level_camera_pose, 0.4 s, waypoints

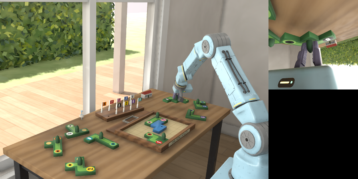R 257 552 1578, -14 86 49, -96 0 -27, 16. Base. Camera 1407, 2 31 95, 100 -5 0
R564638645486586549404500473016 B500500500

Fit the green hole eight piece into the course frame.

R560632604482587546406499465000
